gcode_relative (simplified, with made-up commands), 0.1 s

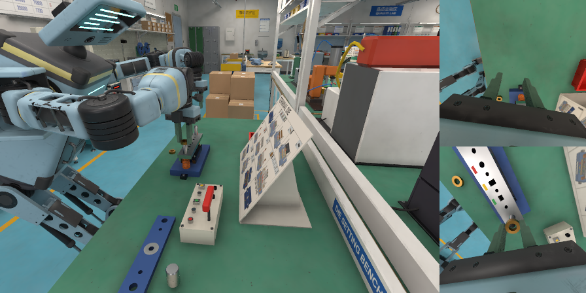R 487 -169 136, 1 1 -100, 87 -50 0, 29. L 543 182 167, 0 -1 -100, 87 -49 1, 44. Base. Camera 506 -919 449, 13 90 -42, 99 -14 0

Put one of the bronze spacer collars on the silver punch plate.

T1 G91 G1 X0.0 Y-0.4 Z-6.7 A0.0 B0.0 C0.0 S17.9
